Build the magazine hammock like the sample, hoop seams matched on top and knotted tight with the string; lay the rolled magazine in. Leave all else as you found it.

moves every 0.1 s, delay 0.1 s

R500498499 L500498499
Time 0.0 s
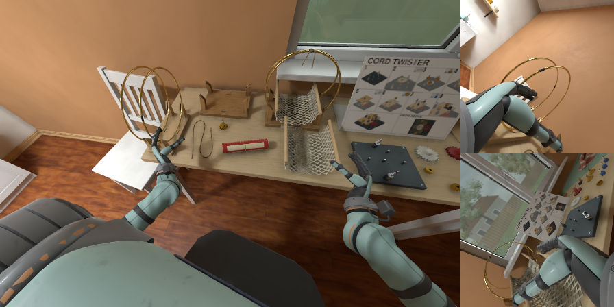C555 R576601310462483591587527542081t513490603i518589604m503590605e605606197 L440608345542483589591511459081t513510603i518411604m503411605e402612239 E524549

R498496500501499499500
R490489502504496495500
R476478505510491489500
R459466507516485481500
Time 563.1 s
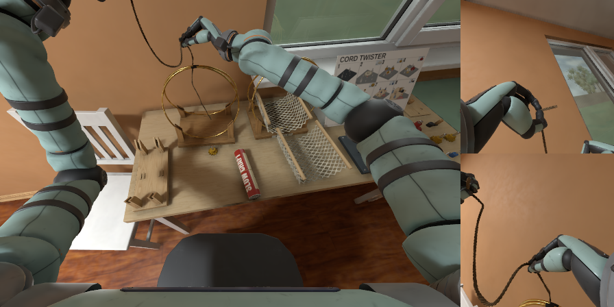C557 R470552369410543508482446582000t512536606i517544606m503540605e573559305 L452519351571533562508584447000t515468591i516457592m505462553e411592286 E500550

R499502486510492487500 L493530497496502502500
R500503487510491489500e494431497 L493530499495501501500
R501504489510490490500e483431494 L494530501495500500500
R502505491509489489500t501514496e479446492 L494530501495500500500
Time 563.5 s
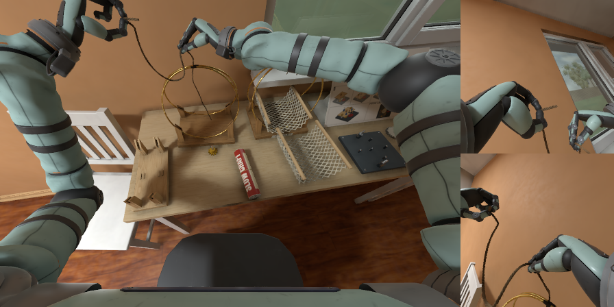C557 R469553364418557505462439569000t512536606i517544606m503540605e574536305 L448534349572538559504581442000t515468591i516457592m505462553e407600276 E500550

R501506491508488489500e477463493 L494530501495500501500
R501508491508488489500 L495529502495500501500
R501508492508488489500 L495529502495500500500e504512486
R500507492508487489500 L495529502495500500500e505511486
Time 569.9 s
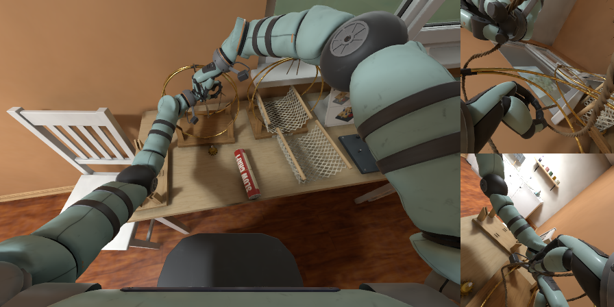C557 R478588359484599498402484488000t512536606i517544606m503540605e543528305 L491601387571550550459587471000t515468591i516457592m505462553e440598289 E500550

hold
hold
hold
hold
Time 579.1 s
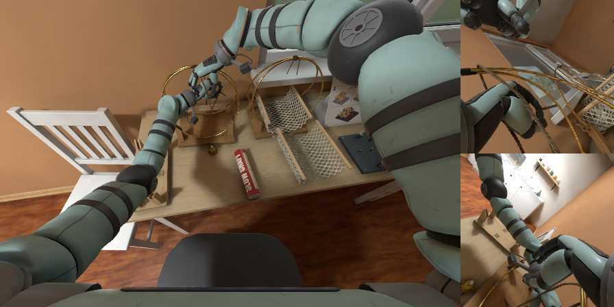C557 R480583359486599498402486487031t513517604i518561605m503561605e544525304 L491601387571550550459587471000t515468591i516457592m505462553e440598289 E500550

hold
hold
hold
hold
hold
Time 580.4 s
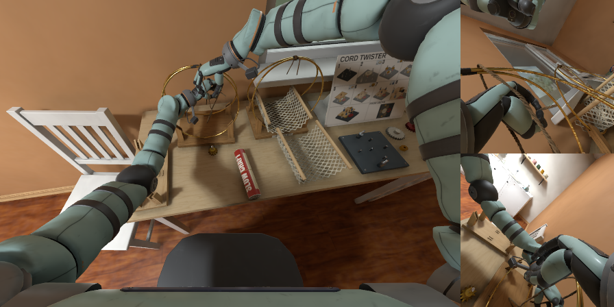C557 R483581355480598499402480502022t513522604i518556605m503557605e557515301 L491601387571550550459587471000t515468591i516457592m505462553e440598289 E500550

R515489484497516506500t500505499i500496499m500499500
R515489484497516506500t500499500i500499500
R515489484497516506500t500503500i500497500m500498500
R515489484497516506500t500499501i500501501
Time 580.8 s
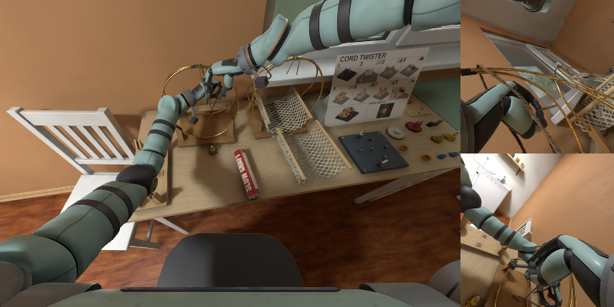C557 R490576348470595502409471530015t513526604i518553605m503555605e572507296 L491601387571550550459587471000t515468591i516457592m505462553e440598289 E500550

R513491485497516507500t500502500i500499500
R512495488497515509500t500499500i500501500
R510500492496513510500
R509504495496512511500t500499500
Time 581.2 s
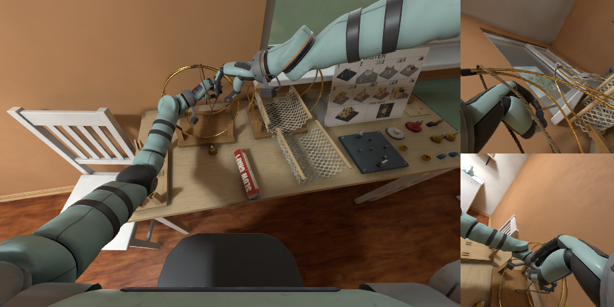C557 R496572342460592506423463552014t513526604i518552605m503553605e586507292 L491601387571550550459587471000t515468591i516457592m505462553e440598289 E500550

R507506496496512512500
R507506496496513512500
R507506496496513512500
R507506495497512512500
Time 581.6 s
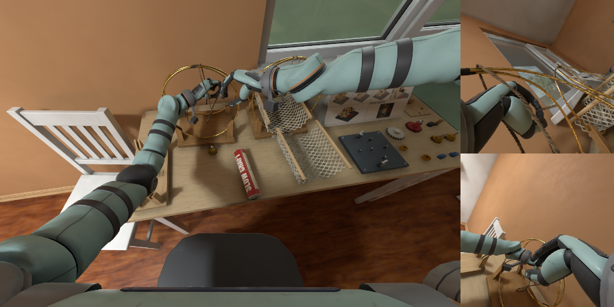C557 R498574340448585509439456566016t513525604i518553605m503553605e599524292 L491601387571550550459587471000t515468591i516457592m505462553e440598289 E500550

R507506495497512512500
R507506496497512513500
R506506496496512513500
R506507496496512512500
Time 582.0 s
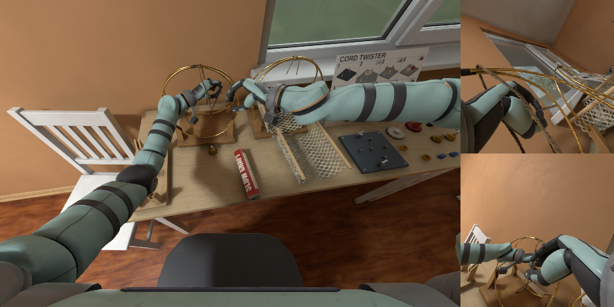C557 R502577339435574517465451580016t513525604i518553605m503553605e607543289 L490601387571550550459587471000t515468591i516457592m505462553e440598289 E500550

R506507495497513512500
R505506495497513512500e503535492
R505506495496512512500e500532492
R505507495496512512500e499533491
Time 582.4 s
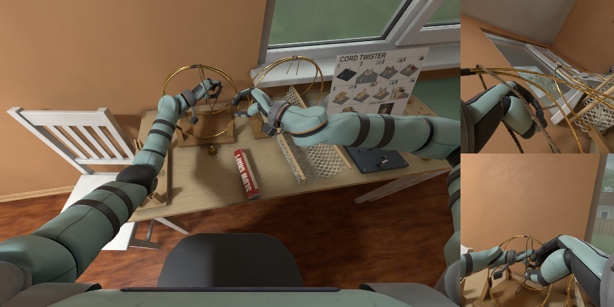C557 R504580338427564525487451586016t513525604i518553605m503553605e610559286 L490601387571550550459587471000t515468591i516457592m505462553e440598289 E500550

R505508496497512513500e497535491
R503509499497512513500
R500512504496510514500
R497516509496508515500e484543487
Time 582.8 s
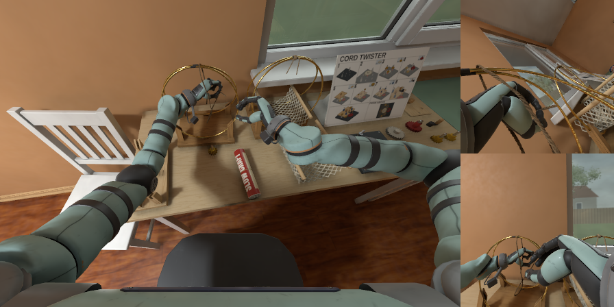C557 R507584337421549537516457589016t513525604i518553605m503553605e609574282 L490601387571550550459587471000t515468591i516457592m505462553e440598289 E500550

R494520514496507515500e478550483
R492522517496506516500e471553479
R491523518496506516500e466552477
R491523518496506516500e461548475
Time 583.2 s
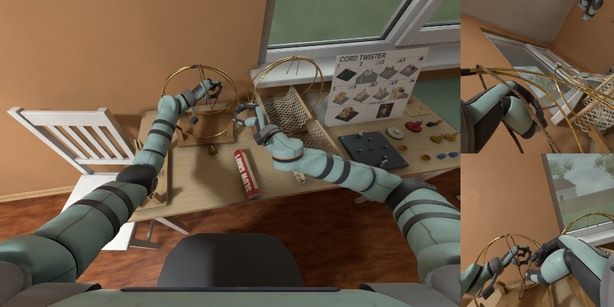C557 R505592344416532543534469589016t513525604i518553605m503553605e600595275 L490602388571550550459587471000t515468591i516457592m505462553e440598289 E500550

R491522517497506516500e457543474
R492520515497506515500e455535475
R494517512497504512500e460526479
R495511508498503508500e468517484
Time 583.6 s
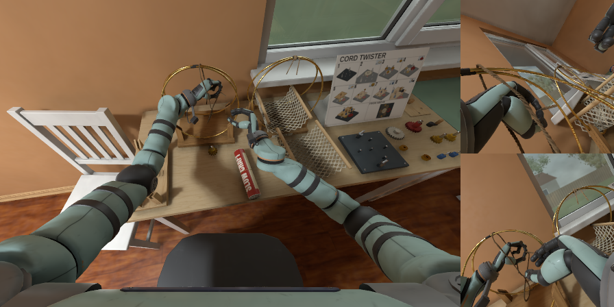C557 R501602352414515549547484587016t513525604i518553605m503553605e583613263 L491601387571550550459587471000t515468591i516457592m505462553e440598289 E500550

R497505504499502504500
hold
hold
hold
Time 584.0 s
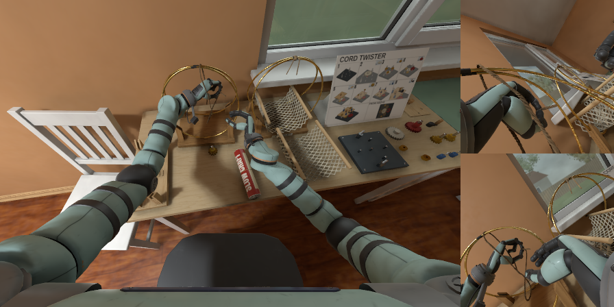C557 R500605355415509551550490586016t513525604i518553605m503553605e575618259 L491601388571550550459587471000t515468591i516457592m505462553e440598289 E500550

hold
hold
R499497500
hold
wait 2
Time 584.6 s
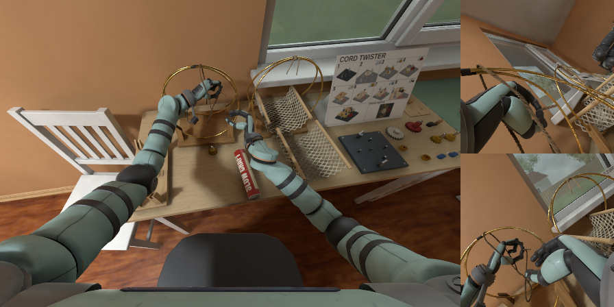C557 R500605355415509551550490586016t513525604i518553605m503553605e574617260 L491601388571550550459587471000t515468591i516457592m505462553e440598289 E500550

R494500507501503502500t500504500i500495500m500496500 L500497498500500501500
R488502514501505503500 L500495498500499502500
R485503515500506504500t500504500m500496500 L500495499499499502500
R485503515500506504500t500501500i500499500m500499500 L500495499
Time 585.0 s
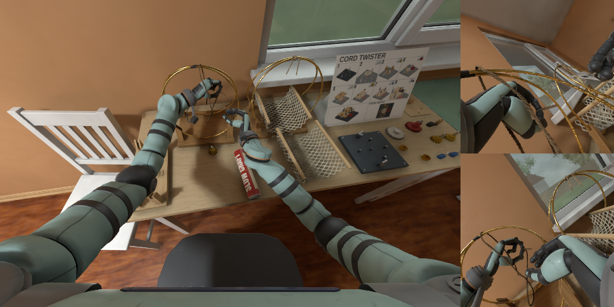C557 R497606359417506555555491583009t513528604i518549605m503550605e567619260 L491601387570552550458586470000t515468591i516457592m505462553e439598289 E500550

R486503516500506504500t500505499i500496499m500499500 L500494499499500501500
R487503515500505503500t500499500i500499500m500501500e467496505 L501495499
R489502513500504502500t500503499i500497499m500499500e477494508 L501495498499500502500
R492501511500503502500t500500501i500501500e485493510 L501495498
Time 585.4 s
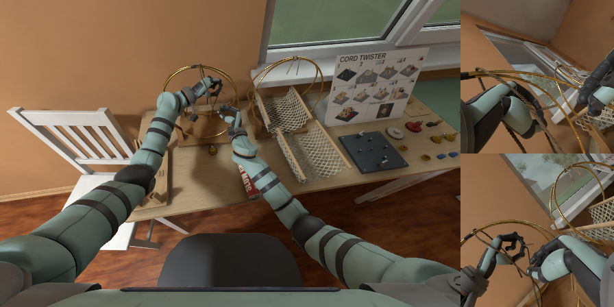C557 R491608366421502561561494579005t513531604i518547605m503549605e552618261 L491600388569553549457585469000t515468591i516457592m505462553e439598289 E500550

R493500509500502502500t500502500i500499500e490493511 L501495499499499501500
R494499509t500505498i500497499m500498499e493493512 L501495499499499502500
R495499510499501501500t499500500i500501500m500500501e494492512
R495500509499501501500t500499501e494492512
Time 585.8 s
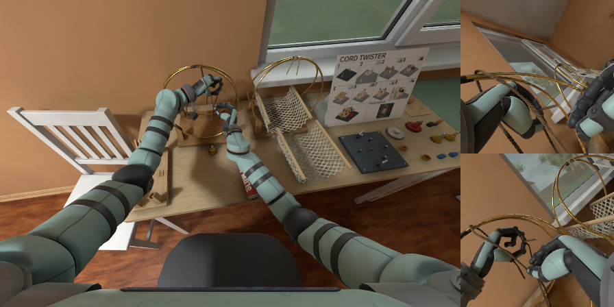C557 R487608372423500564563495577001t513533603i518545604m504548605e547615265 L491598388567556549454583467000t515468591i516457592m505462553e437598289 E500550

R497499505i500503501m500501500e496495508
Re499498503
hold
hold
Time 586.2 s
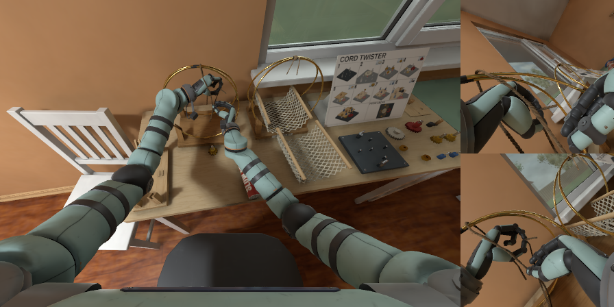C557 R486609374423500564564496577005t513531605i518548605m504548605e546614267 L491598388567556549454583467000t515468591i516457592m505462553e437598289 E500550

hold
hold
R501499499
hold
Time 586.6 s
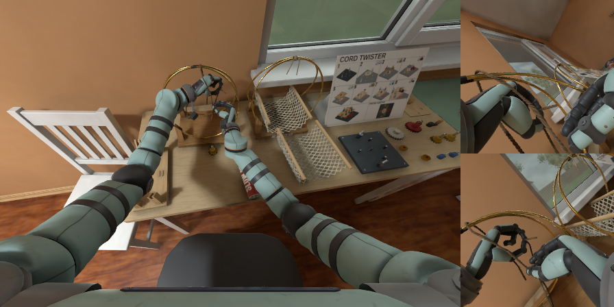C557 R486609374423500564564496577005t513531605i518548605m503549605e546614267 L491598388567556549454583467000t515468591i516457592m505462553e437598289 E500550

R502498498
hold
hold
R500498503 L500498498
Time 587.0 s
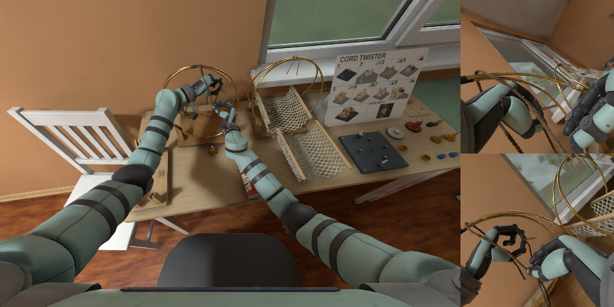C557 R487609374423500564564496577005t513531605i518548605m503549605e546614267 L491598388567556549454583467000t515468591i516457592m505462553e437598289 E500550

R499498507500501500500e489495504 L499498497
R500497508500502500500e484495502 L498498497
R499498507e485495502 L498498497
R499498507500499500500e488494504 L499498497500500499500
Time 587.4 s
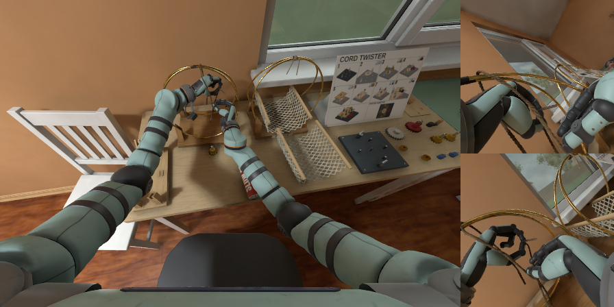C557 R487609377424500565565496576005t513531605i518548605m503549605e542612268 L490598387567556549454583467000t515468591i516457592m505462553e437598289 E500550

R499498506500498500500e492494506 L499498497
R497498505500496501500e497494508
R497498505500494500500e500494509
R497497506500494500500e499494509
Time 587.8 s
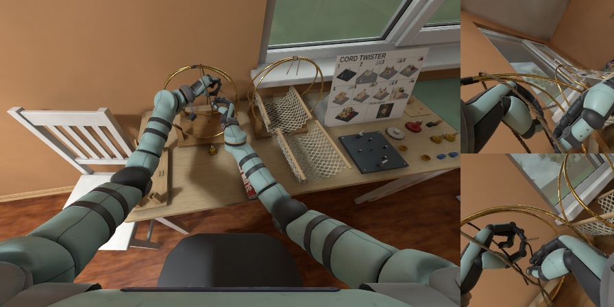C557 R485609380421500561561497579005t513531605i518548605m503549605e539610270 L490598387567556549455583467000t515468591i516457592m505462553e436599288 E500550

R497498505500495500500e497494508
R498498502500496500500e498496505
Re500498503
R501497498500500500500
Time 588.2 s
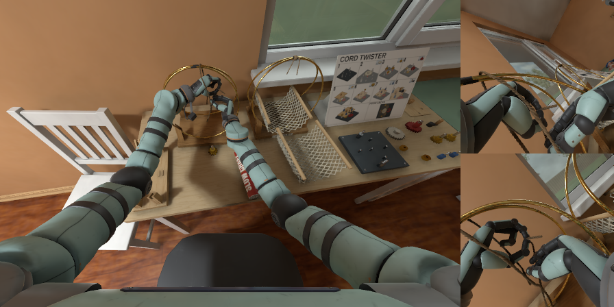C557 R483609382417500556556497583005t513531605i518548605m503549605e538608272 L490598386567556549455583467000t515468591i516457592m505462553e436599288 E500550

hold
hold
hold
hold
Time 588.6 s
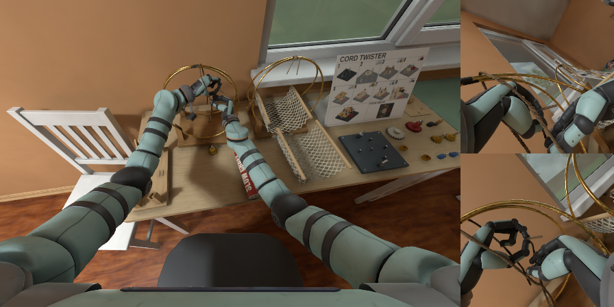C557 R483609382417500556556497583005t513531605i518548605m503549605e538608272 L490598386567556549455583467000t515468591i516457592m505462553e436599288 E500550

hold
hold
hold
hold
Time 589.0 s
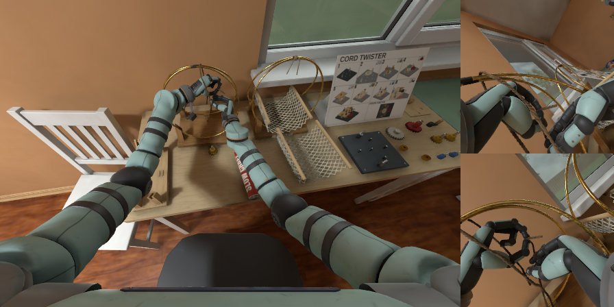C557 R483609382417500556556497583005t513531605i518548605m503549605e538608272 L490598386567556549455583467000t515468591i516457592m505462553e436599288 E500550

hold
hold
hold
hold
